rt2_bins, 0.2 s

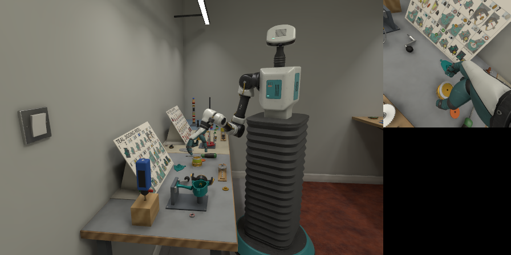R 427 -304 893, 6 22 -97, 74 -66 -11, 72, tips 15 3 124, 24 90 126, 6 90 125, -10 40 66, -21 39 60. Base. Camera 1403 432 1300, -76 -61 -21, -62 78 -2

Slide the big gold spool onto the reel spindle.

0 121 120 129 107 131 148 65 128 128 128 128 128 128 128 128 128 128 128 128 128 128 128 128 128 128
